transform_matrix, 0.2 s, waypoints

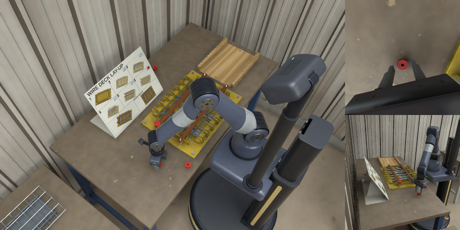R 367 309 873, 0 0 -100, 42 -91 0, 46. Base. Camera -95 801 2220, 35 -46 -81, -80 -61 0
matrix: 0.906 0.422 -0.002 0.367 0.422 -0.906 -0.004 0.309 -0.003 0.003 -1.000 0.873; gripper: 0.046
base: 0.000 0.000 0.000

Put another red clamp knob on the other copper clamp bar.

matrix: 0.907 0.422 -0.001 0.366 0.422 -0.907 -0.003 0.309 -0.002 0.002 -1.000 0.861
